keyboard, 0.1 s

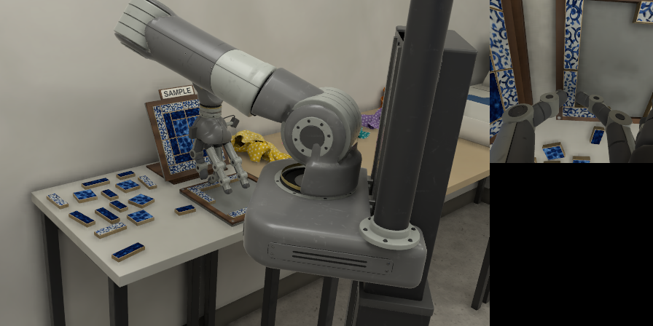R -65 632 1414, 0 100 1, 65 1 -76, 13, tips 0 -19 176, 30 124 157, 0 17 178, -30 124 157. Base. Camera 1482, 2 39 92, 100 -6 0

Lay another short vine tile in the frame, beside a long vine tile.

> a5 r5 s6 q4
